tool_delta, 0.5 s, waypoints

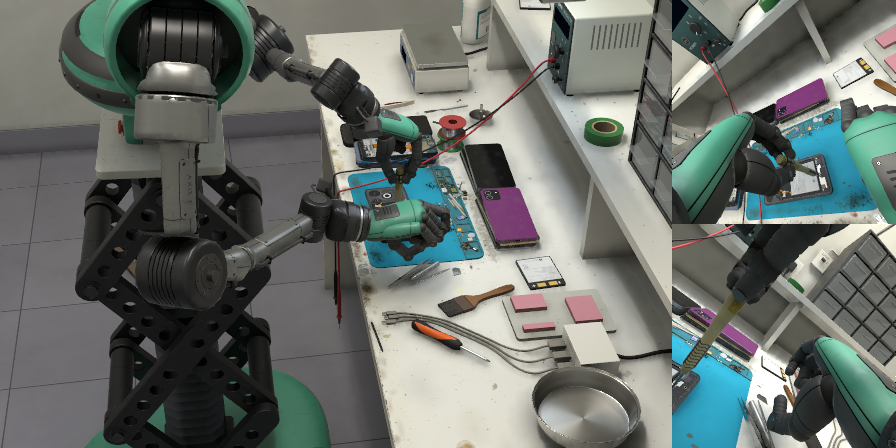R 151 1073 1443, 61 79 8, 78 -62 11, 16, tips 17 25 106, 17 68 107, 6 44 74, -10 41 66, -21 39 60. L 94 995 1537, 1 100 3, -92 2 -39, 5, tips 14 -38 124, 24 -57 125, 6 -58 124, -10 -43 56, -22 -42 51. Base. Camera 1888, -1 58 81, 100 1 0

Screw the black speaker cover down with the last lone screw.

R500500500t500499501i500500500m500500500r500500500l500500500 L500500500500500500495t502489496i499506498m500506497r500500500l501501500 B500500500
